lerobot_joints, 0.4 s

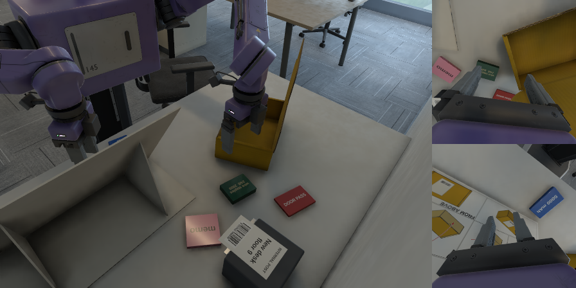R joints 135 60 56 130 -40 -98 47, 378 -202 121, 0 0 -100, -71 71 0, 40. L joints 128 18 47 82 -25 -85 70, 558 116 122, 0 2 -100, -2 100 2, 94. Torso joints 648. Base. Camera 878 -293 596, -51 51 -70, 67 74 5
{"right_j1.pos": 135.2, "right_j2.pos": 59.7, "right_j3.pos": 55.6, "right_j4.pos": 130.5, "right_j5.pos": -40.1, "right_j6.pos": -97.6, "right_j7.pos": 47.3, "right_grip.pos": 43, "left_j1.pos": 127.5, "left_j2.pos": 18.3, "left_j3.pos": 47.1, "left_j4.pos": 82.4, "left_j5.pos": -24.9, "left_j6.pos": -85.5, "left_j7.pos": 69.6, "left_grip.pos": 100, "t1.pos": 647.9, "forward.pos": 0.0, "left.pos": 0.0, "turn_left.pos": 0.0}

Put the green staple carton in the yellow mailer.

{"right_j1.pos": 135.3, "right_j2.pos": 59.6, "right_j3.pos": 55.6, "right_j4.pos": 130.6, "right_j5.pos": -40.1, "right_j6.pos": -97.5, "right_j7.pos": 47.6, "right_grip.pos": 43, "left_j1.pos": 127.7, "left_j2.pos": 18.5, "left_j3.pos": 47.1, "left_j4.pos": 82.8, "left_j5.pos": -25.1, "left_j6.pos": -85.3, "left_j7.pos": 69.6, "left_grip.pos": 100, "t1.pos": 647.9, "forward.pos": 23.5, "left.pos": -1.8, "turn_left.pos": -8.9}
